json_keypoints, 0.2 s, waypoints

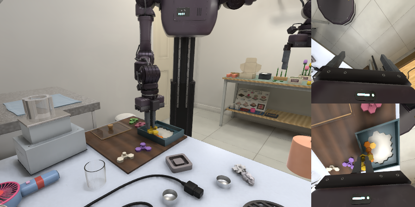R 447 -176 75, 0 0 -100, -62 78 0, 11. L 361 423 305, 0 0 -100, 0 100 0, 110. Base. Camera 1109 -116 370, -96 -5 -29, -5 100 0
{"right": {"points": [446.4, -175.6, 195.1, 456.4, -187.9, 75.2, 437.0, -163.3, 75.1]}, "left": {"points": [361.5, 423.0, 424.8, 361.2, 487.8, 304.6, 361.2, 357.8, 304.9]}, "base": [0.0, 0.0, 0.000]}

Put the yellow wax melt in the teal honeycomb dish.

{"right": {"points": [433.2, -141.4, 194.1, 443.2, -145.3, 74.1, 424.1, -138.2, 74.0]}, "left": {"points": [361.2, 423.4, 424.6, 361.1, 488.2, 304.6, 361.1, 358.2, 304.7]}, "base": [-0.1, 0.3, 0.001]}
